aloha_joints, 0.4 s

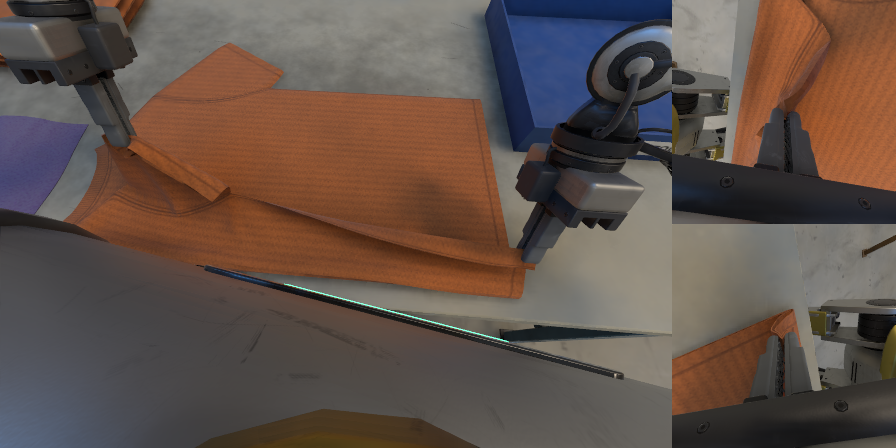R joints 101 46 -117 117 -66 87 -36, 274 -197 883, -51 -9 -86, -85 -14 51, 4. L joints 102 81 -100 121 -70 105 -39, 271 333 954, -38 -7 -92, 91 16 -39, 3. Torso joints 378. Base. Head 14 66. Camera 98 15 1228, 40 10 -91, 25 -97 0
[1.782, 1.420, -1.745, 2.106, -1.218, 1.837, -0.673, 0.03, 1.760, 0.809, -2.043, 2.049, -1.147, 1.511, -0.623, 0.04, 0.378, 0.000, 0.000, 0.000, 0.249, 1.148]

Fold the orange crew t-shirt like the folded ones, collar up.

[1.667, 1.269, -1.801, 1.875, -1.211, 1.810, -0.786, 0.01, 1.701, 0.742, -2.046, 1.907, -1.088, 1.564, -0.700, 0.02, 0.378, 0.000, 0.000, 0.000, 0.249, 1.147]
